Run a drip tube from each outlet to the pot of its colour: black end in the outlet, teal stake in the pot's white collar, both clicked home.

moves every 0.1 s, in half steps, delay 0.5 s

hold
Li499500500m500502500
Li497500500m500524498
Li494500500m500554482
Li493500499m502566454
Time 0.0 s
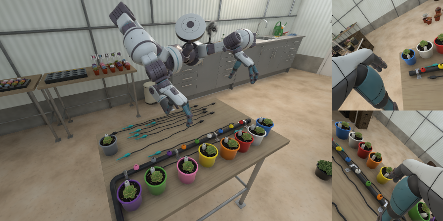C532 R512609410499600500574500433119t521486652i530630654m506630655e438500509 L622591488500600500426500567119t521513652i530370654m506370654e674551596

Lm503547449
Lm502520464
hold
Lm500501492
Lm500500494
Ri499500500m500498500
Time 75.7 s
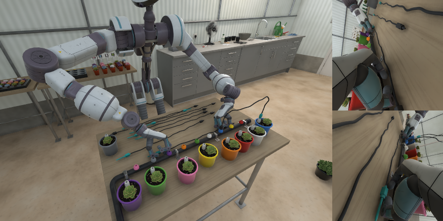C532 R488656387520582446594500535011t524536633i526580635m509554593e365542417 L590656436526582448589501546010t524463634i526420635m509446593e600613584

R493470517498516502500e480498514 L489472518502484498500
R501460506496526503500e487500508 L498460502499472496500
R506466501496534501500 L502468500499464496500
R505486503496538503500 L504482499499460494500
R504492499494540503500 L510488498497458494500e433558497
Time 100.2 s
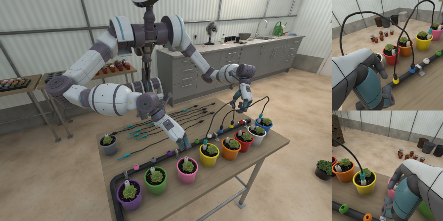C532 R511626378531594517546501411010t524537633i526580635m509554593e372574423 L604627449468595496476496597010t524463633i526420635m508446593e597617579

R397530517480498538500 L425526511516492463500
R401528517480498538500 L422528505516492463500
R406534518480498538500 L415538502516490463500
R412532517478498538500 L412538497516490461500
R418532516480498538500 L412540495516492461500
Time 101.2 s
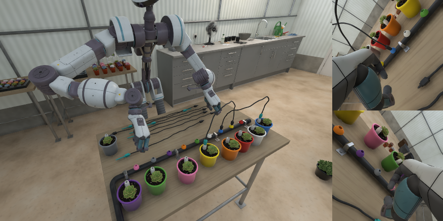C532 R458638385469593482548499412010t524537633i526580635m509554593e350564433 L574637460532593520456495590010t524463633i526420635m508446593e591623573

R487532506488498524500 L484532501512494474500e422540497
R496518503492500515500 L496516499e465516498
hold
hold
hold
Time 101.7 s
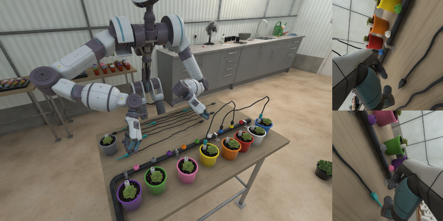C532 R442645387445577468550499413010t524537633i526580635m509554593e349566434 L559645459554577533449498586010t524463633i526420635m508446593e575633558

R500500500
hold
hold
R500498498 L500498500
hold
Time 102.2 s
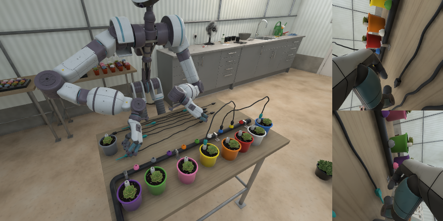C532 R441648388438570464550500413010t524537633i526580635m509554593e353570433 L559648459560571537447500585010t524463633i526420635m508446593e564638558

hold
hold
R500524502 L498524498e476512514
R502544502500500498500 L498546498500498500500e454520526
R500548502 L496550501e450522529
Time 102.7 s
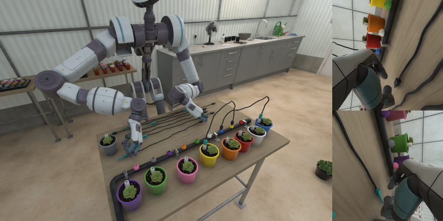C532 R441647388438570464550500413010t524537633i526580635m509554593e353570433 L558648459560571537447500585010t524463633i526420635m508446593e565638558

R500530500 L500530500e467514522
R500516502 L500518502e482508513
hold
Ri500501500 Li500499501
hold
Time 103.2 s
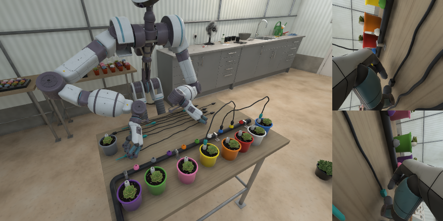C532 R441653388439571464550499413010t524537633i526580635m509554593e354572433 L558653459560571538447499585010t524463633i526420635m508446593e560640560

hold
R502502500502500500500t500502500i500497500 L500502500t500496500i500502501e491502506
Rt500504500i500496500 L500502500500500502500t500495500i501504501e481506507
R500502500504500497500i500496500 L500500500e473508511
R500502502t500503500i500495500 L500502502498500502500i501505500e473510511
Lt500498500i501505500e473510511
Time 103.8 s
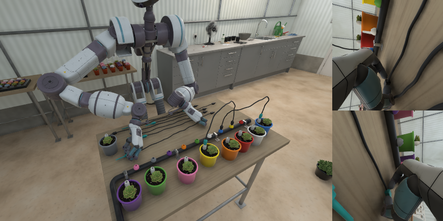C532 R441655388439571464550499413010t524537633i526580635m509554593e354574434 L558656459560571537447500585010t524463633i526420635m508446593e555642563

R500502502500500502500t500502500i500495500 L500504502502500500500i500505500e475508508
Rt500502500i501495500 Lt500497500i500505500e482504503
Rt500503500i501495500 Lt500500499i500502499
Rt500500499i500499499 Lt500496497i501505497m500500497
Rt501504498i501496498m500500497 Lt501492496i502508496m500501496
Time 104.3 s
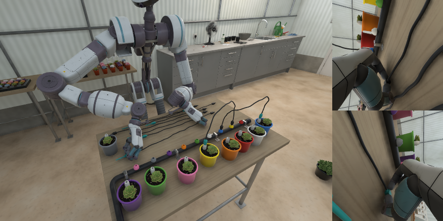C532 R441655388440572465549499413004t524541633i526576635m509554593e354573434 L558655459559572537447501585003t524458633i527424635m508446593e551644565

Rt501508496i501492496m500499496 L500502500i502509496m500500496
R498494500t502515493i503486492m500499496 L498490500501504504500t502486493i503514492m500500496e490502504
R498478500501500496500t503522488i504479487m500500496 L494470503500508510500t503478488i504522486m500500496e470508505
R498454498504502487500m500500496 L475446508499510518500m500500496e458510503
R495436495509502480500t503519490i503480489m500500496 L444434520500514524500t503481491i503520489m500500496e455508499
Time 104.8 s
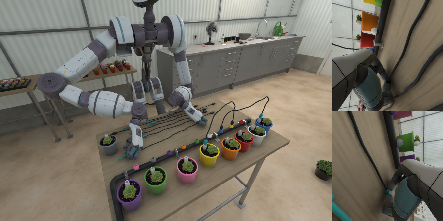C532 R441655388440572465549499413001t524542633i527573635m509554593e354573434 L558655459559572537446500584000t524457632i527427635m508446591e547645565

R493422493512504474500t503515492i502484491m500500496 L421430527501516528500t503479489i503521487m501500496e456506493
R490420491513504471500t502512494i501487493m500500496 L410434533501516528500t504476487i505524485m501500496e454508490
R490418491513504471500m500500496 L405440528501514530500t504475485i505525483m500499497e448508478
R490418491513504471500t502515493i499485491m500500496 L400446519501516530500m500499498e428508472
R489420494513504471500t503513494i502488493m500501497 L397454503501516532500m500498498e393506465
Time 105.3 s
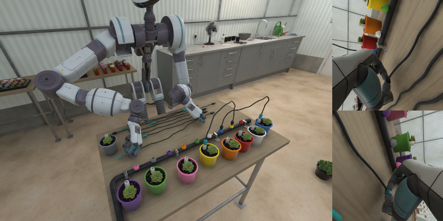C532 R441650388443575467549498413000t524544632i529572635m509554586e352571434 L555649460554577534451495587000t524456632i528427635m508446584e542646566

R482428501515502471500t503516492i503485491m500502498 L392468488502518534500m500499499e368502465
R475438506513504471500t503513494i503488493 L392482472502518536500e378496462
R468448516513504471500t503516492i503485491 L392496459502518534500e414492462
R464458524513504471500 L398508450502518534500t505478488i505523485e466494457
R457464534513504469500 L405514443499518533500t505475486i506525483e513496455
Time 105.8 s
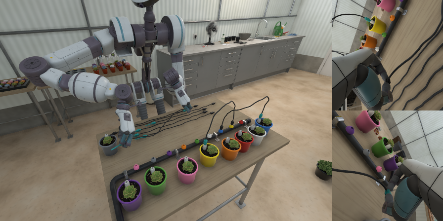C532 R440630386463590477546496411000t524543633i527572635m509554580e339555440 L531634467538589527468485593000t524456632i527427636m509445579e530648563

R450474543513504469500t504518490i504483489 L410520436499516533500e543498452
R444482550513504471500t504521489i504480488 L413524431500516535500e556494450
R438494555515504471500t505523487i505478485 L418526425500516536500e562490447
R435502558515504471500t505526485i505476483 L425524417498518537500e567488442
R438504555513502469500i505476483 L436520409498518539500e574482435
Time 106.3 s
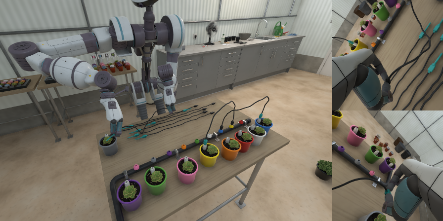C532 R434616391485598488542495409000t524543633i527572635m509556578e325539453 L503632458514596525489477597000t524456633i527428636m509444579e506647554

R445504548513502471500 L447516401498518539500e581474428
R453502536513504471500 L464508395498518539500e588464422
R462502525515504471500 L477504388499518541500e594454419
R474500513515504471500 L495500385499518541500e597444417
R485496496515504471500 L510494381498516539500e597434415
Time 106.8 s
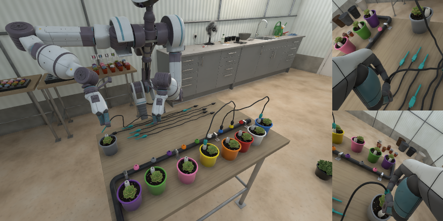C532 R421613405510599499538495408000t524543633i528572636m509556578e312518477 L480637439491596525511476596000t523456633i527427636m509444579e519645539

R494496489512504476500 L519490395497512533500e581438428
R500498486507502483500t505523487i505478485 L520490426498508525500e554454450
R502498489504500487500 L516496453499504516500e536470472
R502496489504502489500t505519490i504481488m500501499 L514496463498502512500e523476478
R500496490505502491500t504515493i503485491m500501498 L512494463498502511500t505477486i505524483
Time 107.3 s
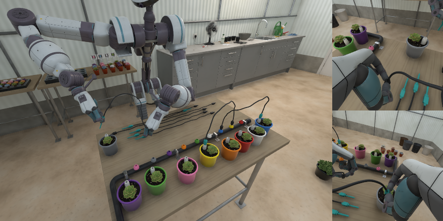C532 R412612413535593509535497406000t524543633i527572636m509556578e309504492 L471638413466589530534482592000t523456633i527427636m509444579e539634517

R502498488505502491500t503511495i502489493 L512496463500504510500t505479488i505522485
R504500487505502491500m500499500e535458454 L513496457500506512500t504483491i504518488m500499498
R508502485506502487500m500500501e538464449 L517494442499508516500t503487494i503515491m500499497
R505502481507502483500e538470447 L519490430499508518500t503489495i503513492m500500499
R505506483509502480500e532484450 L518494426499510520500t503486493i502515490e482456440
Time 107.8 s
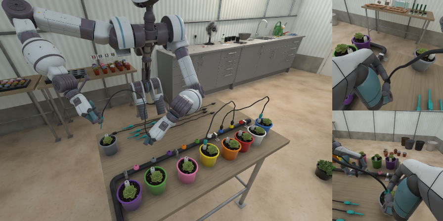C532 R413611410548587514533497405000t524543633i527572636m509556578e313494486 L474635397454583532543489589000t523456633i527427636m509444579e552623504

R502514486509504478500e519506458 L518498428499510518500t502484492i501518489m500501502e498440438
R499526492509504478500e508526464 L516512440499508516500t503480490i504520487e509442446
R498530498508502485500e498536476 L510524466t504478488i505522485e515462469
R500526500e494530489 L504530489t504476486i504524483e509488490
R500512502500500498500 L500520502t505476486
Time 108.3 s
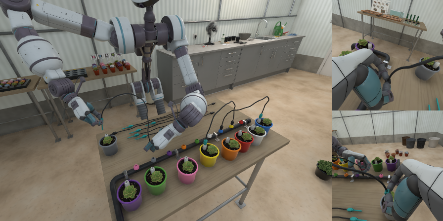C532 R415611406557580518531499405001t524543633i527572635m509556577e322484473 L477633384446576536550495586000t525456633i529428636m509444577e549617495

Lt504479489i504521486m500500499
Lt504483491i503518488m500499498
Lt503487494i502515491
Lt502490496i501512493
Lm500500501
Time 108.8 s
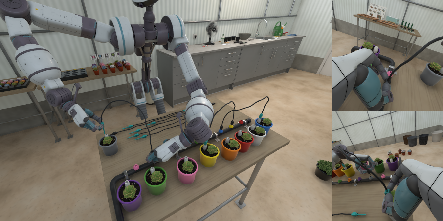C532 R416616405567571521530500405001t524543633i527572635m509556577e324489465 L479637374441571539555500583000t524456633i527428636m509444578e550606484

R500500500
hold
hold
hold
hold
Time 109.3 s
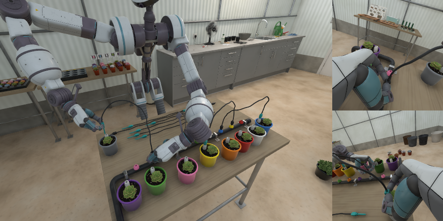C532 R416616405567571521530500404001t524543633i527572635m509556577e324490466 L479637374441571538555500584000t524456633i527428636m509443576e550606484

hold
hold
hold
hold
R500502500504500497500 L500504502502500502500
R500504500505500493500 L503508504505500505500
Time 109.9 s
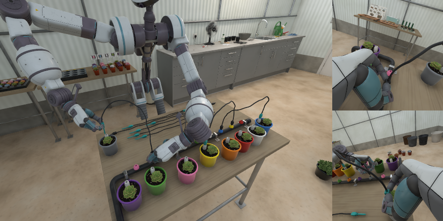C532 R416616405567571521530500404001t524543633i527572635m509556577e324490466 L479637374441571538555500584000t524456633i527428636m509443577e550606484

R500508500505500493500 L503508504505500505500
R500512500 L502506502
R500512500 L500502500
R500512500 L500504500
R500512500 L498504500
R500512500 L498506500
R500512500 L500506500
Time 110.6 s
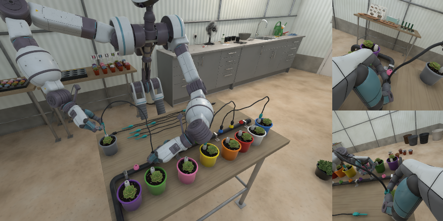C532 R416617405569569522530501405001t524543633i527572635m509556577e324491464 L480639375439568540555500584000t524456633i527428636m509443577e549607484

R500512500 L500506500e508494497
R500512500 L500508500t503489495m500501501e513490496
R500512500 Lt503486493i503515491e513490496
L502510500t503483491i504517489
R500502500t503513494i503487493m500499501 Lt503480489i505520487
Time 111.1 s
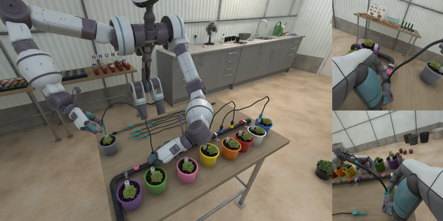C532 R416620405570568523530501405001t524543633i527572635m509556577e323494463 L480639375439568540555500584000t524456633i527428636m509443577e549607484

Rt503516492i503484491 L500508502502500500500t503478488i505522486
Rt503518491i503483490 Lt503475486i505524484
Rt502514494i502486492m500501499
Rt502512495i501488493m500501500 Li505524483
Rt502514493i501485491
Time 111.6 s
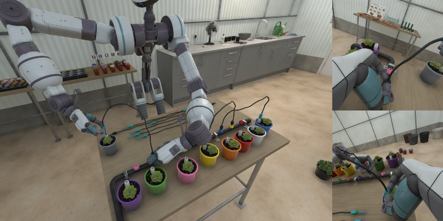C532 R416622405570568523530501405001t525543633i527572635m509556577e323497463 L479640374439568540555500584000t525457633i527428635m509444578e551605484

Rt504518491i504482490 L500506500
Rt504521489i504480487
Rt503518491i503482489
Rt504521489i504480487
Rt503518491i502482489
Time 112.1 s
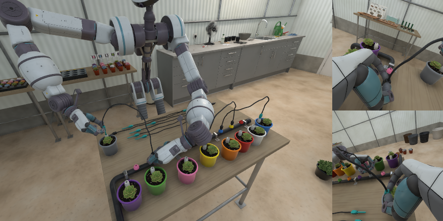C532 R416622405569568523530501405001t524543633i527572635m509556578e323496463 L480640375439568541555499584000t526456633i528428635m509444578e551605484

Rt503520489i502480487
Rt503518491i501482489m500500499
Rt503514493i501486491
R500506498t503511495i501488493 L500508500
R500512498t502514493i500486491 L500510502
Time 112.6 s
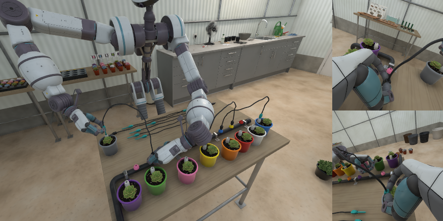C532 R416622405569568523530501405000t525544633i529571635m509557578e323496463 L480640374439568541555499584000t526456633i528428635m509444578e551605483

R500520498t503517492i501484490m500499501 L500514502
R500524498t504520490i503481488 L500518502
R500524500t504522488i504479487 L498522502
R498526502t504525486i505477485 L498522502
R500532502t504526485i505476484 L498526502
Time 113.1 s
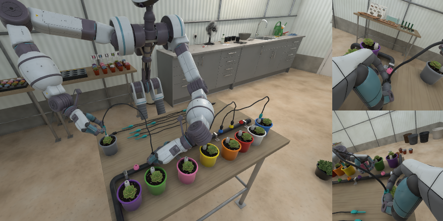C532 R416622405569568523530501405000t525543633i529571635m509557577e323496463 L480640374439568541555499584000t526456633i528428635m509444578e551605483

R502532500 L496530503t503475485i505524484
R502534500t504526485 L497532505
R502532500 L497534505
R500528502t502526485 L497526505
R502526502 L500514500
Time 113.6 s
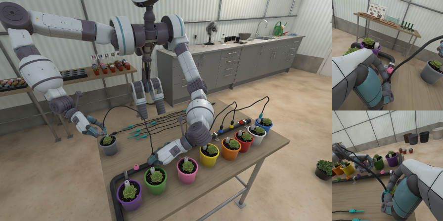C532 R416626405570568522530501405000t526543633i528572635m509556578e322501463 L480641374439568540555500584000t525456633i528428635m509444578e550605483

R502518502 L500508500
R500508500 L500500500
R500506500 L500496500
R500506500
hold
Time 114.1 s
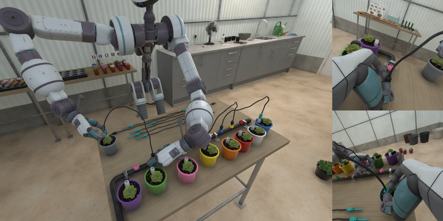C532 R416630405570568522530500405000t528543632i527572635m509556578e321505462 L479645375439568540555500584000t526455632i527428634m509444578e549606484

Lt503480490i504521488m500499499
Lt503484493i504517491m500499498
Lt503488495i503514493m500499497
Lt502491496i502511494m500500499
L502504498m500500501
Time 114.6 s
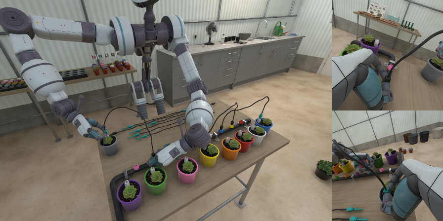C532 R416630405570568522530501404000t528543633i527572635m509556578e321505462 L479644375439568541555499584000t524455631i527428634m509444578e550606484

hold
hold
hold
Lt502489495i502512494m500501501
Lt503486494i503514493
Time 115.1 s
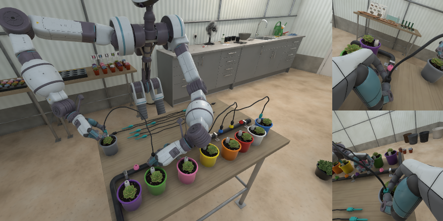C532 R416630405570568522530501404000t527543633i527572635m509556578e321505462 L479644375439568541555499584000t525455632i527428635m509443576e550606484

L502504500t503484492i503517491
Lt503482491i503518490
Lt503486494i500515492m500499499
Lt503488495i496512493
L498502498t504490496i498511494
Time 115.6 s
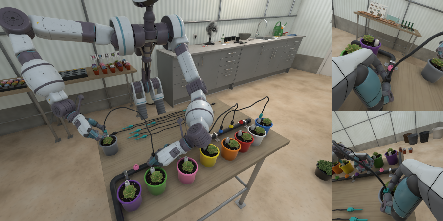C532 R416630405570568522530501404000t527543633i527572635m509556578e321505462 L479644375439568541555499584000t525456632i527428635m509444577e549606484

Lt503491496i500510494
Lt501496498i502505498
R500504500 L500502500t499500499i502500500
L500500500
L500498500t499500500i501500500
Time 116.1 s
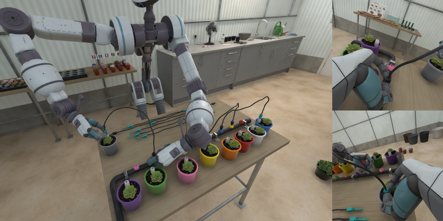C532 R416630405570568522530501404000t527543633i527572635m509556578e321505462 L480644375439568541555499584000t524456632i529429635m509443577e550606484

L500486498i501500500
L499472496t500502500i500498500
L499460494t500506500i499493499m500501503
L499462496t501507500i498492499m500501507
L500476498i497495500m500501507
